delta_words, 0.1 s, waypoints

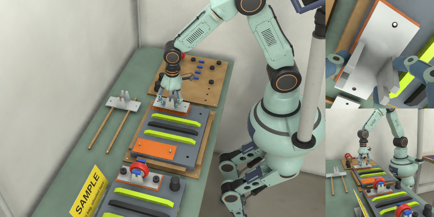R 45 996 1125, 0 100 -2, -27 -2 -96, 58, tips 0 -50 146, 25 14 148, -28 15 148. Base. Camera 1074, 1 68 73, 100 -1 0

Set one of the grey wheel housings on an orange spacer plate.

R down 9 tipaway 1 close 14t500505500i492497498m506497498 B500500500
